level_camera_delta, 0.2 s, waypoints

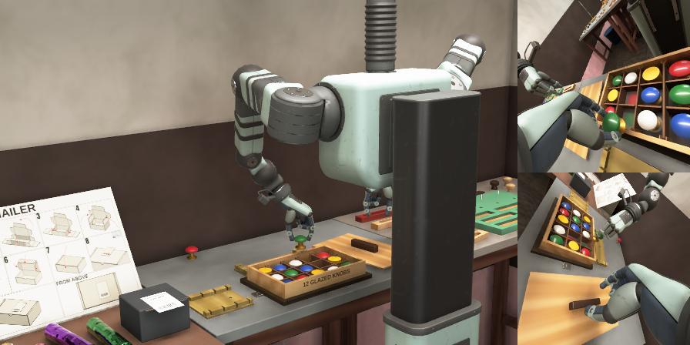R 315 540 1826, 0 100 -1, -100 0 6, 23, tips 13 14 105, 13 64 105, 6 37 62, -8 34 56. L 96 580 1748, -1 100 -1, -100 -1 6, 18, tips 12 -18 105, 12 -61 105, 5 -36 57, -8 -35 51. Base. Camera 1451, -1 22 97, 100 3 0

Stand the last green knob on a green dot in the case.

R500500500t500500500m500500500r500500500 L521510486500513499485t500495499i501505499m500500500r500500500 B500500500
